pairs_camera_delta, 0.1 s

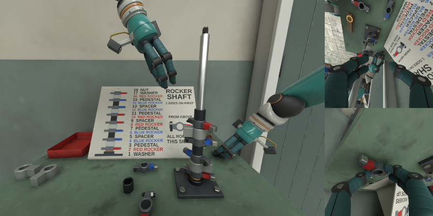R 224 164 410, -50 74 45, -65 3 -76, 29, tips 0 -24 146, 12 17 145, -12 28 146. L 4 -71 285, 44 86 25, -26 -15 95, 42, tips 0 30 145, 12 -29 147, -12 -29 146. Base. Head 0 11. Camera 262, 0 -98 -19

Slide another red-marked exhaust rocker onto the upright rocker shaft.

R: position x=+0 y=+0 z=+0 grip=-16 thumb thumb_x=+0 thumb_y=+13 thumb_z=-4 index index_x=+0 index_y=-11 index_z=-4 middle middle_x=+0 middle_y=+0 middle_z=+0 | L: thumb thumb_x=+0 thumb_y=+0 thumb_z=+0 index index_x=+0 index_y=+0 index_z=+0 middle middle_x=+0 middle_y=+0 middle_z=+0 | base forward=+0 left=+0 turn_left=+0.0
